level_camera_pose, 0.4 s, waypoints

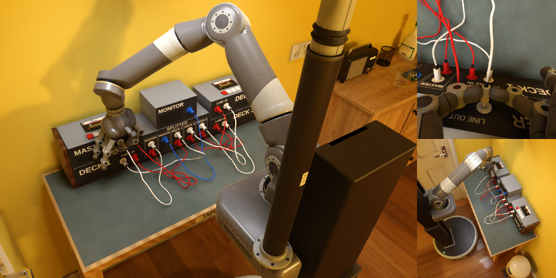R -260 852 985, 3 99 13, -79 10 -60, 8, tips 0 -18 157, 30 95 176, 0 14 160, -30 98 175. Camera 996, 3 63 78, 100 -4 0
R435713496503599513421510440008t500500500i500500500m500500500r500500500

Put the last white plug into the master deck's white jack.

R437713493498598519421510439019t500495500i500522487m500506500r500520487
